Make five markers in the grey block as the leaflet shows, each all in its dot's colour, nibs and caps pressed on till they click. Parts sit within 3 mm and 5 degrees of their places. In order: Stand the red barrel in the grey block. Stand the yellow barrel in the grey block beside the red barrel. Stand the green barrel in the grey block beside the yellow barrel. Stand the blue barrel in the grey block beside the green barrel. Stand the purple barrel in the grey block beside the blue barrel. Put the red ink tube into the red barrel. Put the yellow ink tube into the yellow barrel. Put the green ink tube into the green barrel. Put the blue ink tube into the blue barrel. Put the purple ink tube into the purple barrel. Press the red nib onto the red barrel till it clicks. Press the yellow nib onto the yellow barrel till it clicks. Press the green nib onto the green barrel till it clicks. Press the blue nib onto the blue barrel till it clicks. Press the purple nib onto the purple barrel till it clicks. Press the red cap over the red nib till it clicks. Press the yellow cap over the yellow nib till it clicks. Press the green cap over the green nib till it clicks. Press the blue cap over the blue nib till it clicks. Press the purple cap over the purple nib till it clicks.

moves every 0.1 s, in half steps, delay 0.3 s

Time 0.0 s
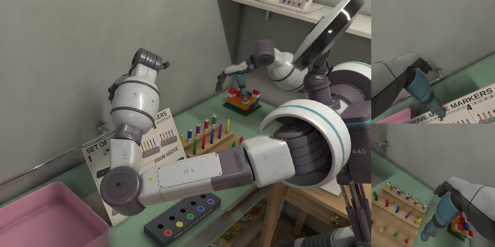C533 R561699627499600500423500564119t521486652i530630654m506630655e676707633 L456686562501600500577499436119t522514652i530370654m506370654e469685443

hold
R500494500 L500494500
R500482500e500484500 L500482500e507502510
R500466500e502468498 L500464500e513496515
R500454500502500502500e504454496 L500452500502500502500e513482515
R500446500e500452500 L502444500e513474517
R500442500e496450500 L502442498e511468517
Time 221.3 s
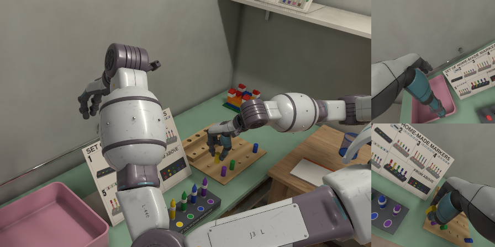C533 R539718536500600499425500567007t521536653i524573655m509556578e668677560 L453648475501600500577499436119t522514652i530370654m506370654e499657366

R435480420500490502500e416508469
R437484418500492500500e414508465
R435482418498492500500e414506461
R437492418498494500500e417508455
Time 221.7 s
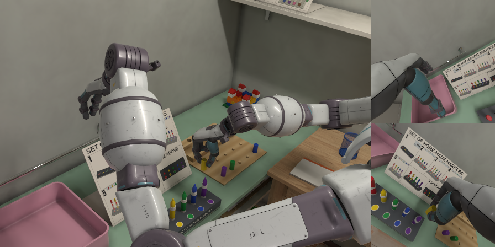C533 R526713518500600500419500559007t521536653i524573655m509556578e649680555 L453648475501600500577499436119t522514652i530370654m506370654e498657366

R435496420e419506451
R443508426e429508449
R452520437e445512452
R470530460e470512466
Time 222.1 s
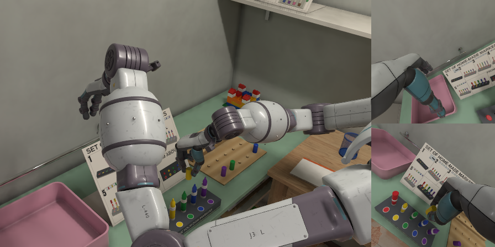C533 R511710500500600499416501554007t521536653i524573655m509556578e630681546 L453648475501600499577499436119t522514652i530370654m506370654e498657366

R485530481t502509498
R496518496
hold
hold
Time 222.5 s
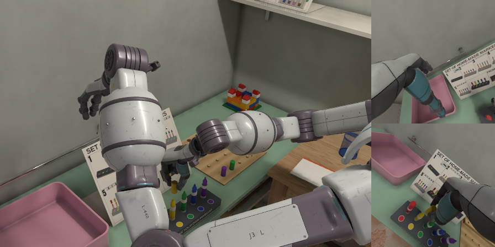C533 R501714487501600499416501554007t521537653i524573655m509556578e618683537 L453648474501600500577499436119t522514652i530370654m506370654e499657366

hold
R500506500502500500500
R502512498
R502522498
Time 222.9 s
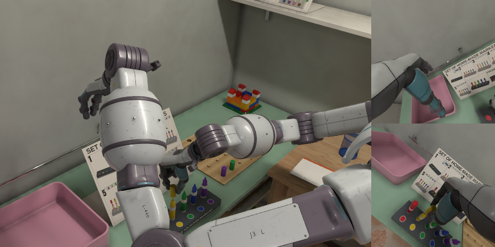C533 R500716486500600499416501554007t522536653i524573655m509556578e618684536 L453648475501600500577499436119t522514652i530370654m506370654e499657366

R500528500500500502500
R500528500
R500528500
R500526500
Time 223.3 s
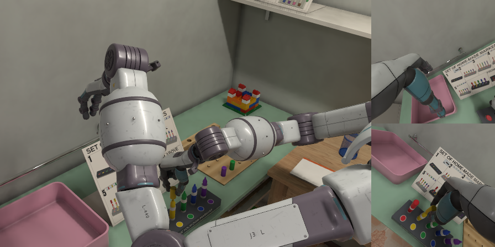C533 R501719486500600500416500554007t522536653i524573655m509556578e619685535 L453648475501600500577499436119t522514652i530370654m506370654e499657366

R500522500
R500518500
R500514500
R500508500
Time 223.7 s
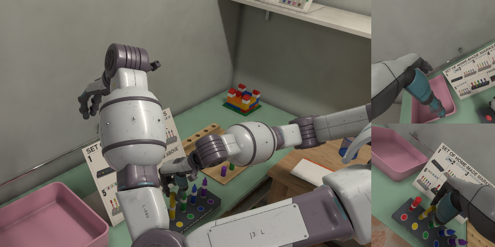C533 R500725486499600500416500554007t522536653i524573655m509556578e621688534 L453648475501600500577499436119t522514652i530370654m506370654e499657366

hold
hold
hold
R500504500t503518495i503483494m500500502
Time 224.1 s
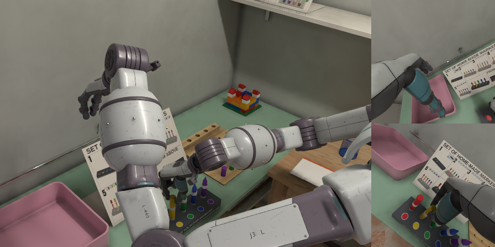C533 R500728486499600500416499554007t522536653i524573655m509556578e621689533 L453648475501600500577499436119t522514652i530370654m506370654e499657366

R500506500t504530490i505472488
R500508500t505535486i507467484
R500512500t505535486i506466483e500498504
R502518500i505465483m500500499
R502522502i507466484
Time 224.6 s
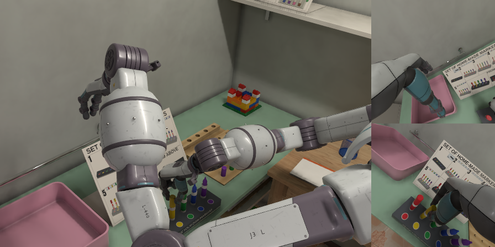C533 R500728486499600500416499554006t522538653i525572655m509556580e622689533 L453648475501600500577499436119t522514652i530370654m506370654e499657366

R502526502
R502528502t505534487
hold
hold
